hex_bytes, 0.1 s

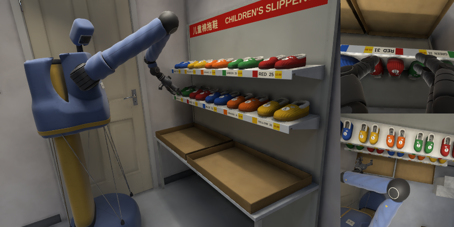R 33 278 1694, 60 74 29, -43 0 90, 87, tips 0 -56 176, 15 54 178, -15 54 178. Base. Camera 729, -2 26 97, 100 9 0

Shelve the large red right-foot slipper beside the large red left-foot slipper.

done
